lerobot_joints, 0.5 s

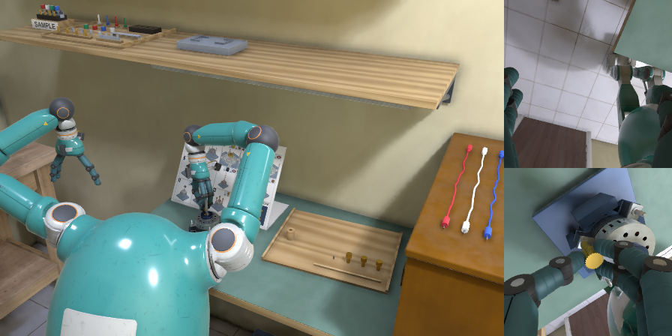R joints 150 42 -108 89 -43 88 17, 436 -40 979, -25 -15 -95, -64 -72 29, 7, tips 0 -11 144, 12 14 146, -12 13 147. L joints 127 109 -57 122 -51 115 -37, 320 341 1095, 0 0 -100, 0 -100 0, 126, tips 0 75 145, 12 -74 147, -12 -74 147. Torso joints 378. Camera -834 -500 1815, 86 20 -46, 22 -98 0
{"right_j1.pos": 149.9, "right_j2.pos": 41.9, "right_j3.pos": -108.3, "right_j4.pos": 89.5, "right_j5.pos": -43.4, "right_j6.pos": 88.4, "right_j7.pos": 16.8, "right_grip.pos": 6, "right_thumb_x.pos": 0.0, "right_thumb_y.pos": -10.8, "right_thumb_z.pos": 143.6, "right_index_x.pos": 11.5, "right_index_y.pos": 13.6, "right_index_z.pos": 146.4, "right_middle_x.pos": -11.5, "right_middle_y.pos": 13.4, "right_middle_z.pos": 146.6, "left_j1.pos": 126.9, "left_j2.pos": 109.0, "left_j3.pos": -56.7, "left_j4.pos": 121.8, "left_j5.pos": -51.5, "left_j6.pos": 114.9, "left_j7.pos": -37.4, "left_grip.pos": 100, "left_thumb_x.pos": 0.0, "left_thumb_y.pos": 75.1, "left_thumb_z.pos": 145.4, "left_index_x.pos": 11.5, "left_index_y.pos": -74.0, "left_index_z.pos": 146.6, "left_middle_x.pos": -11.5, "left_middle_y.pos": -74.0, "left_middle_z.pos": 146.6, "t1.pos": 378.3}

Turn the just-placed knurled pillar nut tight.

{"right_j1.pos": 157.6, "right_j2.pos": 38.8, "right_j3.pos": -120.0, "right_j4.pos": 89.6, "right_j5.pos": -35.4, "right_j6.pos": 83.0, "right_j7.pos": 75.3, "right_grip.pos": 0, "right_thumb_x.pos": 0.0, "right_thumb_y.pos": -4.6, "right_thumb_z.pos": 141.6, "right_index_x.pos": 11.5, "right_index_y.pos": 6.5, "right_index_z.pos": 143.7, "right_middle_x.pos": -11.5, "right_middle_y.pos": 5.2, "right_middle_z.pos": 143.4, "left_j1.pos": 126.9, "left_j2.pos": 109.1, "left_j3.pos": -56.7, "left_j4.pos": 121.8, "left_j5.pos": -51.5, "left_j6.pos": 114.9, "left_j7.pos": -37.5, "left_grip.pos": 100, "left_thumb_x.pos": 0.0, "left_thumb_y.pos": 75.1, "left_thumb_z.pos": 145.4, "left_index_x.pos": 11.5, "left_index_y.pos": -74.0, "left_index_z.pos": 146.6, "left_middle_x.pos": -11.5, "left_middle_y.pos": -74.0, "left_middle_z.pos": 146.6, "t1.pos": 378.5}
